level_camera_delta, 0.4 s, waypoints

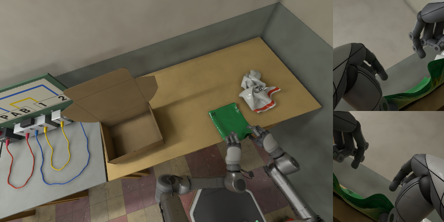R 339 835 246, -51 47 72, -27 -88 38, 28, tips 14 19 122, 17 80 123, 7 47 80, -11 43 71. L 247 835 216, 1 47 88, 0 88 -47, 29, tips 14 -18 122, 17 -79 123, 7 -47 80, -11 -44 72. Base. Camera 1693, -11 90 42, 99 12 0

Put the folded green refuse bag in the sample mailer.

R496501513500500500492t501504500i501492500m500500500r500500500 L498502506501500500492t501496500i501508500m501500500r500500500
